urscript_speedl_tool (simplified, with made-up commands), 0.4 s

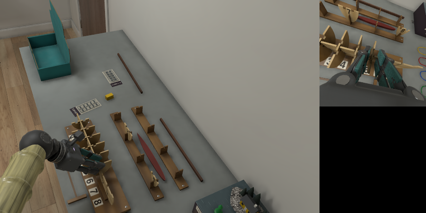R -152 847 585, 60 75 29, 44 -1 -90, 22. Camera 948, 5 69 72, 100 -8 0

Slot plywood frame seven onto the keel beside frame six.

speedl(in_tool([0.008, 0.000, -0.009, 0.00, 0.00, 0.00]), a=5)
rq_move(205)
